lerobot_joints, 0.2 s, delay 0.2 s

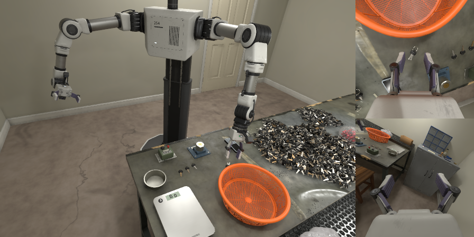R joints 92 35 73 87 -86 -6, 609 -355 228, 55 83 -7, 77 -48 41, 96. L joints 103 39 88 -70 4 -123, 536 510 85, 30 -1 -95, 42 -90 14, 46. Torso joints 823. Camera 1281 459 727, -80 -25 -54, -33 94 5
{"right_j1.pos": 91.6, "right_j2.pos": 35.2, "right_j3.pos": 72.8, "right_j4.pos": 87.0, "right_j5.pos": -85.8, "right_j6.pos": -6.1, "right_grip.pos": 100, "left_j1.pos": 102.8, "left_j2.pos": 38.7, "left_j3.pos": 87.5, "left_j4.pos": -69.8, "left_j5.pos": 3.7, "left_j6.pos": -122.9, "left_grip.pos": 48, "t1.pos": 823.2}

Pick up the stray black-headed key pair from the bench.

{"right_j1.pos": 91.5, "right_j2.pos": 35.2, "right_j3.pos": 72.8, "right_j4.pos": 87.0, "right_j5.pos": -85.8, "right_j6.pos": -6.1, "right_grip.pos": 100, "left_j1.pos": 96.0, "left_j2.pos": 35.9, "left_j3.pos": 83.7, "left_j4.pos": -58.3, "left_j5.pos": 11.6, "left_j6.pos": -153.2, "left_grip.pos": 44, "t1.pos": 823.3}
